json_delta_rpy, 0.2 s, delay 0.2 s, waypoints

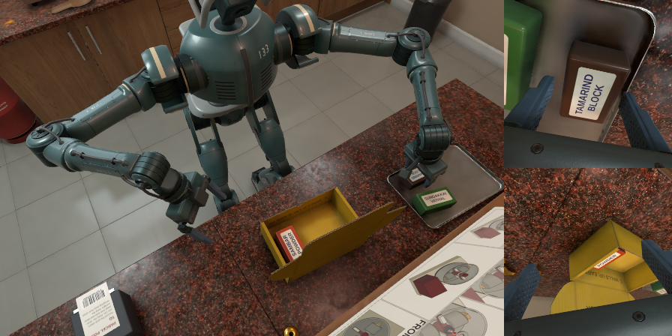R 444 -230 161, 30 40 -87, -79 62 1, 110. L 519 390 38, 0 26 -96, -100 0 0, 71. Base. Camera 778 -242 849, -52 19 -84, 41 91 -5

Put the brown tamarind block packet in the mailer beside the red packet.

{"right": {"position": {"x": 0.6, "y": -0.7, "z": 0.0}, "rotation": {"roll": 0.0, "pitch": -0.1, "yaw": -0.4}}, "left": {"position": {"x": 0.3, "y": 1.2, "z": -7.7}, "rotation": {"roll": 0.0, "pitch": -0.1, "yaw": -0.6}}, "base": {"forward": 0.1, "left": 0.3, "turn_left": 0.0}}
